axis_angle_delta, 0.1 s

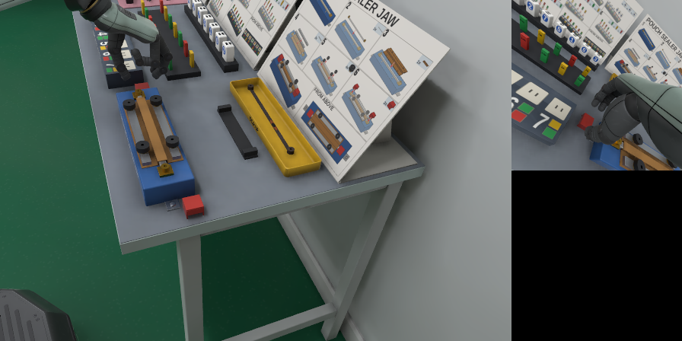R 616 156 864, -1 -1 -100, 99 -17 0, 46, tips 19 24 149, 31 89 150, 9 89 150, -13 48 80. Base. Camera 375 -690 1361, 42 61 -68, 86 -51 7

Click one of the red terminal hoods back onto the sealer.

position: 0.0 0.0 -0.1; rotation: 0.81 -0.56 -0.18 0.5; thumb: 0.0 0.0 0.0; index: 0.0 0.0 0.0; middle: 0.0 -0.1 0.0; ring: 0.0 0.0 -0.1
base: 0.0 0.0 0.0
